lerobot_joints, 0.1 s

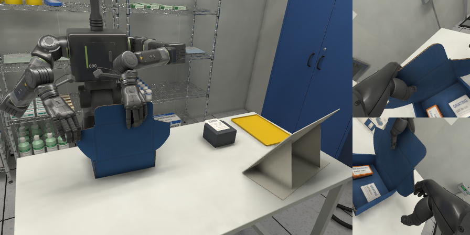R joints 47 31 -25 102 48 -87 6, 539 -183 179, 7 4 -100, 88 47 8, 71, tips 15 4 125, 21 90 125, 4 89 126, -12 90 122, -27 91 109. L joints 97 16 -92 79 61 -75 67, 594 20 217, 2 1 -100, -100 0 -2, 0, tips 15 -37 124, 21 -48 125, 2 -49 124, -12 -49 122, -28 -49 109. Torso joints 349. Base. Camera 1394 -168 658, -81 37 -45, 39 92 6
{"right_j1.pos": 47.1, "right_j2.pos": 30.6, "right_j3.pos": -24.7, "right_j4.pos": 101.6, "right_j5.pos": 47.8, "right_j6.pos": -86.9, "right_j7.pos": 5.5, "right_grip.pos": 74, "right_thumb_x.pos": 15.1, "right_thumb_y.pos": 4.0, "right_thumb_z.pos": 124.6, "right_index_x.pos": 20.7, "right_index_y.pos": 89.6, "right_index_z.pos": 125.3, "right_middle_x.pos": 3.7, "right_middle_y.pos": 89.5, "right_middle_z.pos": 125.5, "right_ring_x.pos": -12.3, "right_ring_y.pos": 90.1, "right_ring_z.pos": 121.5, "right_little_x.pos": -27.1, "right_little_y.pos": 90.7, "right_little_z.pos": 108.7, "left_j1.pos": 96.9, "left_j2.pos": 15.7, "left_j3.pos": -92.3, "left_j4.pos": 78.6, "left_j5.pos": 61.3, "left_j6.pos": -74.9, "left_j7.pos": 67.2, "left_grip.pos": 0, "left_thumb_x.pos": 15.4, "left_thumb_y.pos": -36.9, "left_thumb_z.pos": 123.7, "left_index_x.pos": 21.1, "left_index_y.pos": -48.3, "left_index_z.pos": 124.9, "left_middle_x.pos": 2.2, "left_middle_y.pos": -49.0, "left_middle_z.pos": 123.8, "left_ring_x.pos": -12.4, "left_ring_y.pos": -49.0, "left_ring_z.pos": 121.8, "left_little_x.pos": -28.4, "left_little_y.pos": -49.5, "left_little_z.pos": 108.7, "t1.pos": 348.7, "forward.pos": 0.0, "left.pos": 0.0, "turn_left.pos": 0.0}

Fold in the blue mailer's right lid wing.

{"right_j1.pos": 46.3, "right_j2.pos": 30.3, "right_j3.pos": -24.9, "right_j4.pos": 103.6, "right_j5.pos": 45.9, "right_j6.pos": -87.0, "right_j7.pos": 8.2, "right_grip.pos": 73, "right_thumb_x.pos": 15.2, "right_thumb_y.pos": 4.9, "right_thumb_z.pos": 124.6, "right_index_x.pos": 21.5, "right_index_y.pos": 87.6, "right_index_z.pos": 125.4, "right_middle_x.pos": 3.8, "right_middle_y.pos": 88.6, "right_middle_z.pos": 125.4, "right_ring_x.pos": -12.3, "right_ring_y.pos": 90.4, "right_ring_z.pos": 121.4, "right_little_x.pos": -28.0, "right_little_y.pos": 91.2, "right_little_z.pos": 107.9, "left_j1.pos": 95.4, "left_j2.pos": 16.0, "left_j3.pos": -92.8, "left_j4.pos": 78.7, "left_j5.pos": 60.9, "left_j6.pos": -73.6, "left_j7.pos": 68.1, "left_grip.pos": 0, "left_thumb_x.pos": 21.0, "left_thumb_y.pos": -76.3, "left_thumb_z.pos": 101.6, "left_index_x.pos": 18.2, "left_index_y.pos": -27.0, "left_index_z.pos": 113.6, "left_middle_x.pos": 4.4, "left_middle_y.pos": -41.1, "left_middle_z.pos": 119.6, "left_ring_x.pos": -11.0, "left_ring_y.pos": -43.2, "left_ring_z.pos": 119.3, "left_little_x.pos": -27.2, "left_little_y.pos": -48.4, "left_little_z.pos": 108.2, "t1.pos": 348.1, "forward.pos": 0.0, "left.pos": -0.1, "turn_left.pos": 0.0}
